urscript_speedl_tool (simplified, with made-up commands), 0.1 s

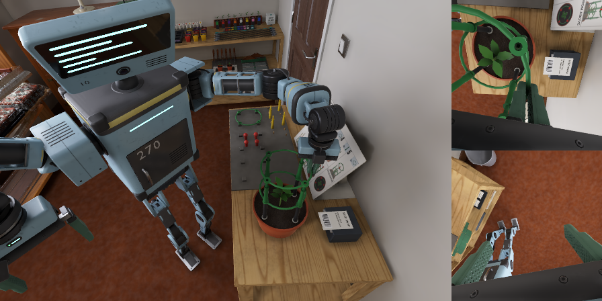R -348 414 153, 2 100 -2, -70 0 -72, 110. L 231 615 485, 0 100 0, 99 0 -17, 6. Base. Camera 973, -6 72 69, 100 9 0

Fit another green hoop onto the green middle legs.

right: speedl(in_tool([0.000, 0.000, 0.000, 0.00, 0.00, 0.00]), a=5)
right: rq_move(0)
left: speedl(in_tool([-0.001, 0.001, 0.020, 0.00, 0.00, 0.00]), a=5)
left: rq_move(254)
set_base([0.000, 0.000, 0.00])
